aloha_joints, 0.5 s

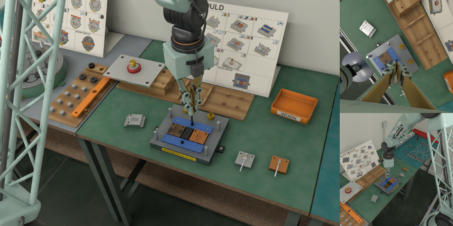R joints 11 27 122 0 32 119, 635 -122 905, -1 0 -100, 76 -65 0, 3. Torso joints 34. Base. Camera -55 -458 1672, 60 36 -72, 44 -90 -9
[0.198, 0.472, 2.122, 0.000, 0.553, 2.076, 0.02, 0.034, 0.000, 0.000, 0.000]

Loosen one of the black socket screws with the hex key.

[0.199, 0.475, 2.118, -0.005, 0.549, 1.238, 0.00, 0.034, 0.000, 0.000, 0.000]
